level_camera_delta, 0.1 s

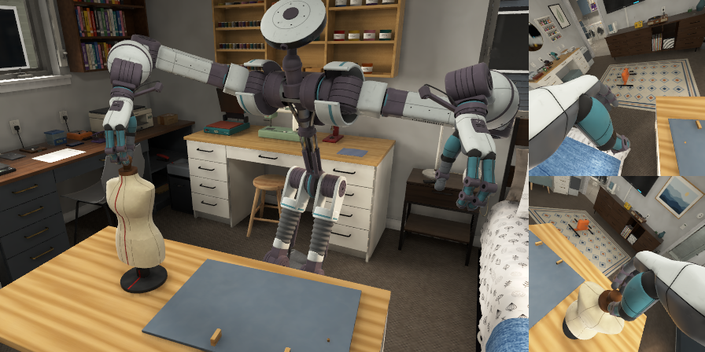R -411 325 1047, -1 100 0, -13 0 -99, 27, tips 21 32 153, 34 82 154, 9 79 154. L 404 324 751, -23 97 -3, -11 1 99, 76, tips 21 -10 154, 30 -106 155, 6 -106 155. Camera 754, -1 35 94, 100 2 0

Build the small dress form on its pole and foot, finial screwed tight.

R499500500500500500496t500506499i500499500m500501500 L499500500500500500501t500500500i500500500m500500500
